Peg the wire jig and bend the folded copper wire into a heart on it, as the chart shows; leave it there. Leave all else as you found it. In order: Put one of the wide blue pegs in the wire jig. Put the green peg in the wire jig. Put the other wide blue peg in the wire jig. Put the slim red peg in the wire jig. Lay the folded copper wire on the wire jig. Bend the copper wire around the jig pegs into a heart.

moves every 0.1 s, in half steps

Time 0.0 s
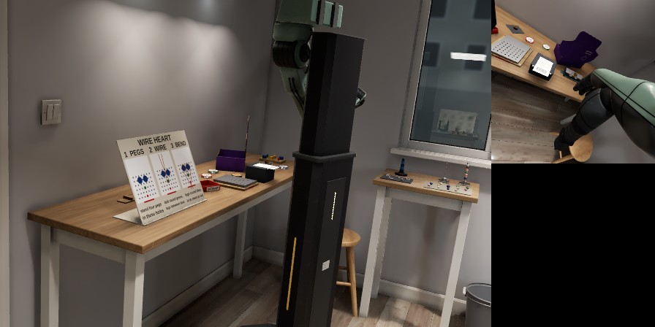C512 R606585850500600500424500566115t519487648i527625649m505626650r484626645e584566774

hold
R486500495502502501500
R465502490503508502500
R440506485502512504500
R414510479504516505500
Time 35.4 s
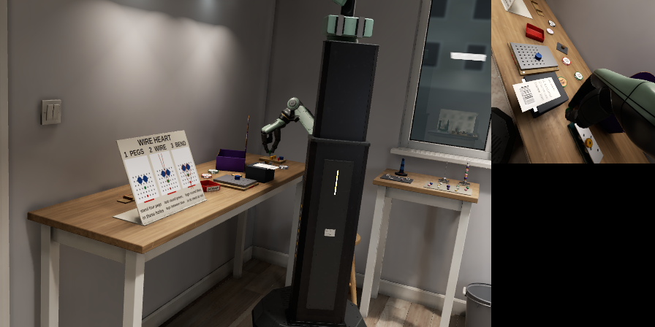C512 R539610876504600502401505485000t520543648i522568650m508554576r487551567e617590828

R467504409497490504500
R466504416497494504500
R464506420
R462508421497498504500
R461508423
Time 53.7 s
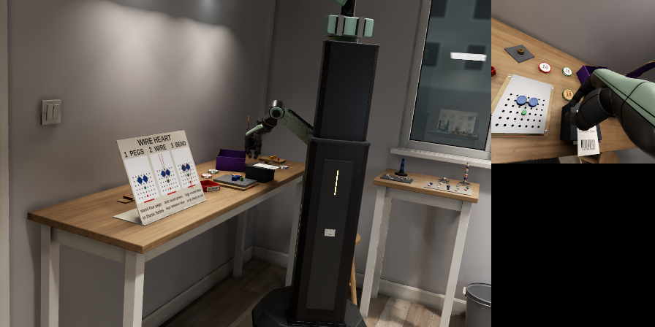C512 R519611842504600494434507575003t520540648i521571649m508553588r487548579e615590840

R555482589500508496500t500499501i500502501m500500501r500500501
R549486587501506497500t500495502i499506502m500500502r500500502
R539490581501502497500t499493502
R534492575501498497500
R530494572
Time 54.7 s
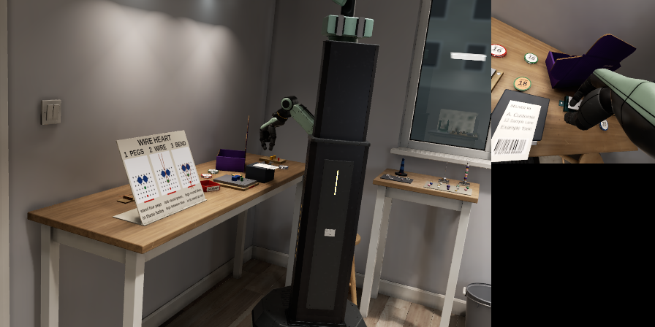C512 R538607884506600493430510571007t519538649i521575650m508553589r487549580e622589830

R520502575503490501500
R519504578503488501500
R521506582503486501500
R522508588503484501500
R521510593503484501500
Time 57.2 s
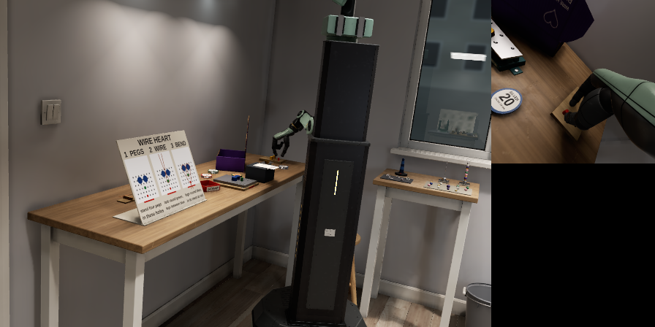C512 R560632976500600500401500513007t519538649i521575650m508553589r487549580e601575892

R500530500
R499526503
R499516503
R500504500
hold
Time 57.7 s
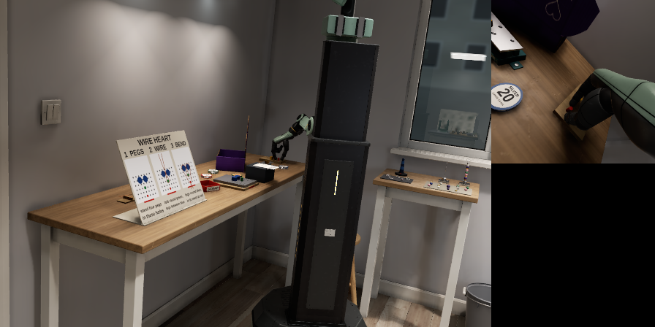C512 R560637976500600500401500513007t519538649i521575650m508553589r487549580e601575892

hold
hold
Rt500504500i500497500
Rt500506500i500495500
hold
Rt500505500i501495500
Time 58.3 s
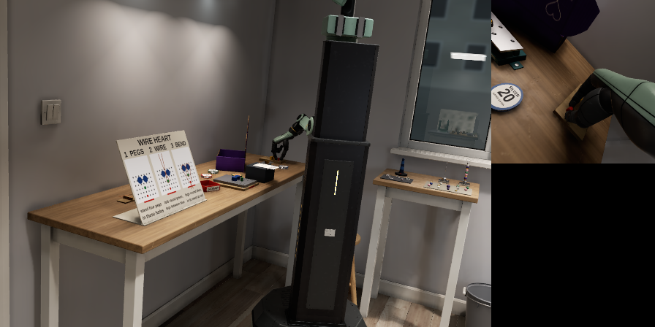C512 R560637976500600500401500513000t519542649i521571650m508553589r487549580e601575892

Rt500505500i501495500
Rt500501500i500498500
Rt501506498i501494498m500500499r500500498
Rt501512495i502488495m500500496r500500496
Rt502516494i503485494
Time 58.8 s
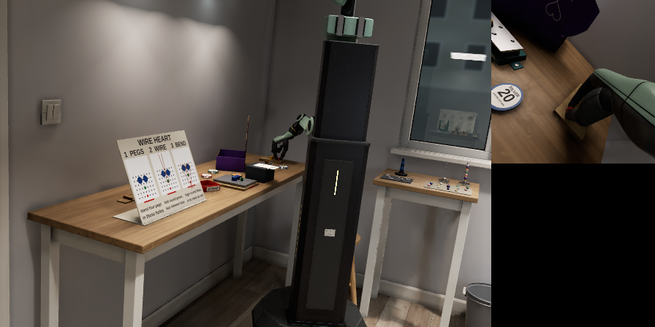C512 R560637976500600500401500513000t519544649i522568650m508553588r487549578e601575892

Rm500500496r500500496
Ri502485495m500500496r500500497
Rm500500496r500500497
Rm500500496r500500497
hold
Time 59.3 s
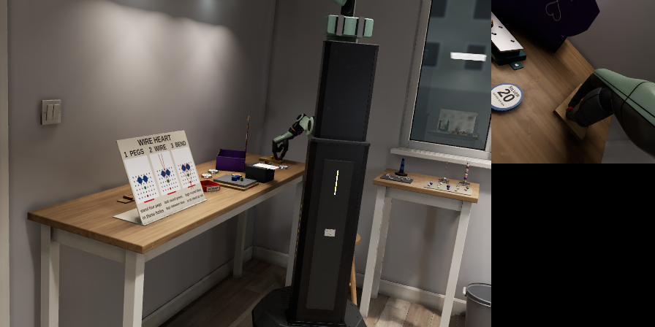C512 R560637976500600500401500513000t519545648i522568650m508553582r487549573e601575892

Rm500500496r500501497
R500492500
R500478500m500500497r500501497
R500456500m500501497
R499430498r500501498
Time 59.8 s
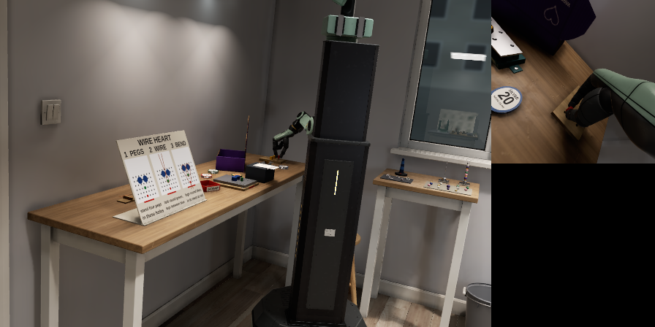C512 R560631976500600500401500513000t519545648i522568650m508553577r487550569e601575892

R497422481
R494432451
R491452423498498501500r500501499
R486476403498496501500
R485492392497494499500
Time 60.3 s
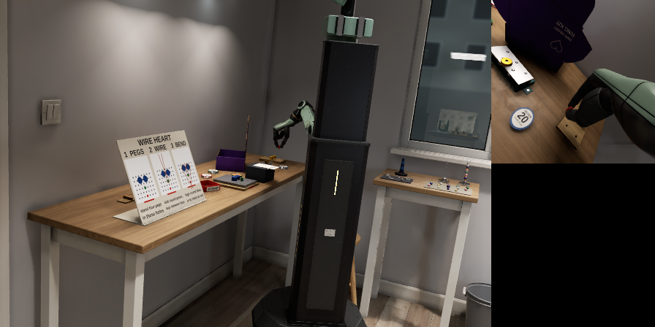C512 R558616961500600501401500512000t519545648i522568650m508554576r487551567e601581880

R484496390497494499500
R482496391497492499500
R482494390497490499500
R480494391497488499500
R477494390497486499500
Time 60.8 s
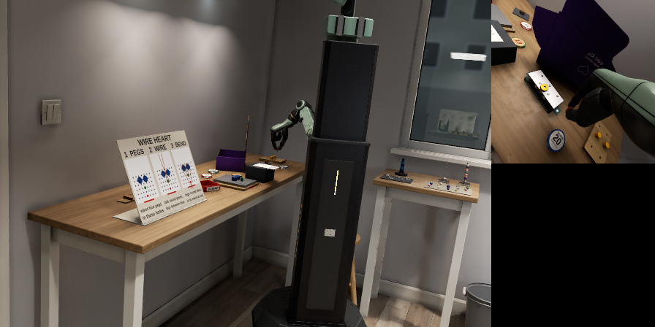C512 R553614931501600501400501504000t519545648i522568650m508554576r487551567e603589857

R475494391497486499500
R475494391498486501500
R476496392498484501500
R474496393498484501500
R472494393498484501500
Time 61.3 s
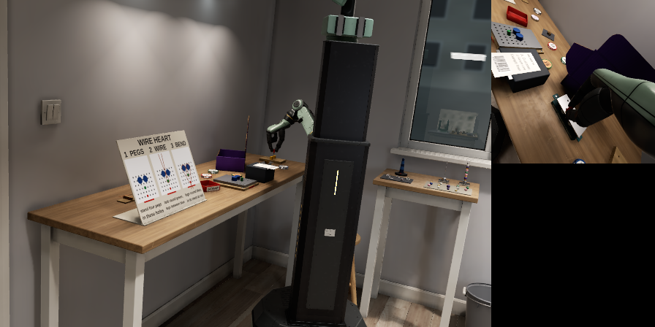C512 R546612901501600501400501491000t519545648i522568650m508554576r487551567e608591838

R470496394498484501500
R470496394496484500500
R469498392496484500500
R469498396498484501500
R469500403499486503500
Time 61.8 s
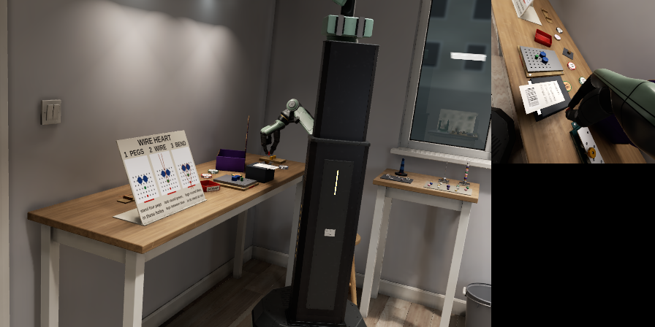C512 R539611875502600501403502477000t519545648i522568650m508554576r487551567e618590827

R469500408497488504500
R471502411496490502500
R470504414496492502500
R470506419496492502500t503514496
R468506420499494503500
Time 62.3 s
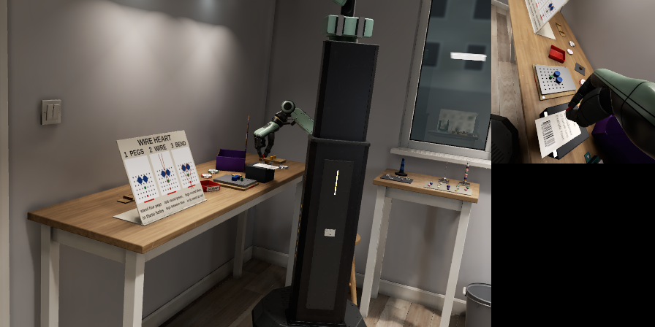C512 R530611848502600501406502467000t519545648i522568650m508554576r487551567e626588829

R466508420499496503500
R466510420
R466512423496502502500
R464518424497504504500
R463526422497506504500
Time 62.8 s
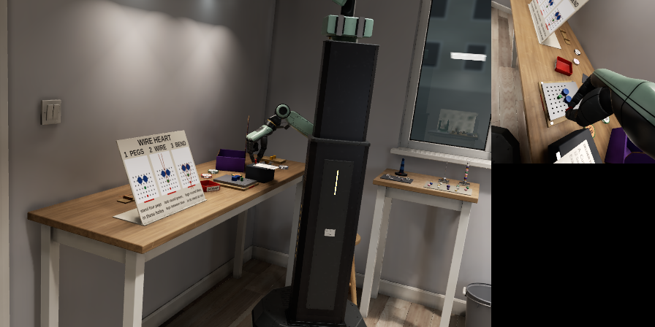C512 R520614827501600501406501467000t519545649i522568650m508554576r487551567e626589837

R464538429498508501500
R473556451498506501500
R486566474
R497560490
R501542497
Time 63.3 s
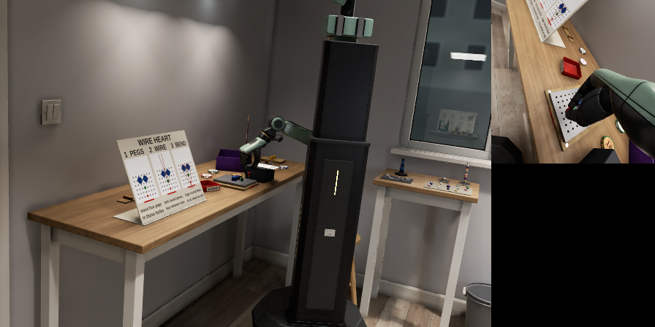C512 R514628816501600500404501471000t520545649i522568650m508554576r487551567e625589841

R502520499
R500506500
hold
hold
R500502500
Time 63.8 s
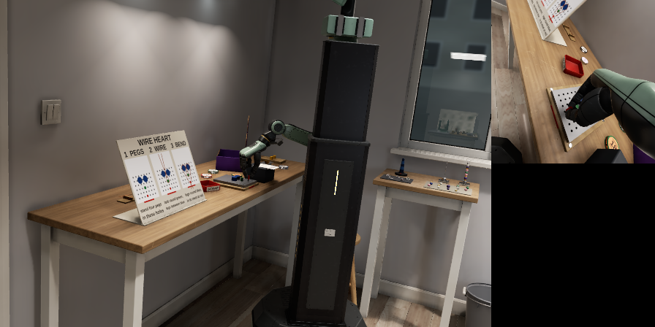C512 R515631816500600500404500471000t520545649i522568650m508554576r487551567e626589841

R497504499
R497508499
R497510499
R500510500
R500510500
